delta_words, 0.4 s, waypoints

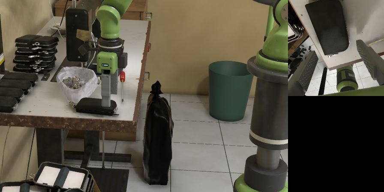R -76 523 1226, 0 100 0, 16 0 99, 80. Camera 1318, 1 39 92, 100 -4 0

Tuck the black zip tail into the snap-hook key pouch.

R left 2 down 31 near 1
